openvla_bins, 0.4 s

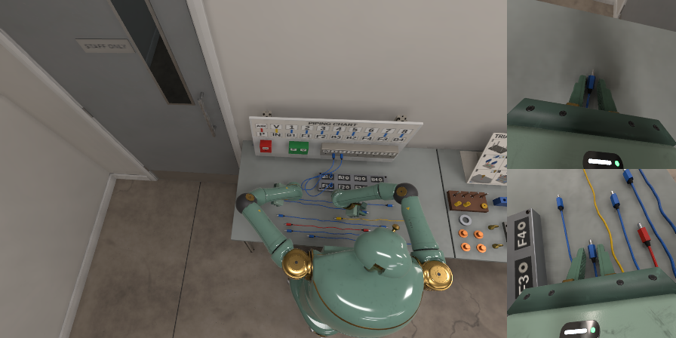R 565 216 1499, 75 37 55, -17 91 -38, 22. L 72 152 1572, -59 21 78, 18 -91 38, 22. Base. Camera 1520, -8 -40 -91

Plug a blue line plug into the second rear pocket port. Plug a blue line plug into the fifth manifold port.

129 130 131 129 127 129 1 128 129 131 128 128 128 1 128 128 128
